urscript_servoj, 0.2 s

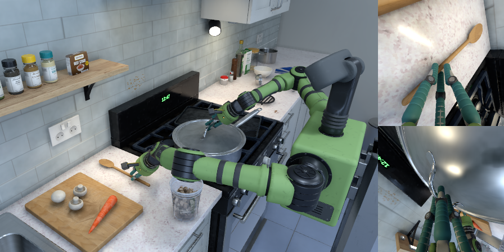R joints 114 55 -117 124 -127 63 -9, 552 -209 1071, 69 1 -72, -72 -1 -69, 16. L joints 91 17 -120 62 65 -38 -24, 721 124 928, 64 -3 -77, 76 -3 64, 14. Torso joints 770. Camera 2 886 1722, 46 -76 -47, -85 -53 3
servoj([1.9906, 0.9584, -2.0407, 2.1655, -2.2163, 1.0956, -0.1645]) # right
rq_move(214) # right
servoj([1.5856, 0.2955, -2.0998, 1.0889, 1.1327, -0.6714, -0.4200]) # left
rq_move(219) # left
set_torso([0.770])

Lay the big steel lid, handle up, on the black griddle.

servoj([2.0154, 0.9616, -2.0285, 2.1665, -2.1797, 1.1077, -0.1877]) # right
rq_move(255) # right
servoj([1.6023, 0.3056, -2.0958, 1.1077, 1.1392, -0.6833, -0.4236]) # left
rq_move(255) # left
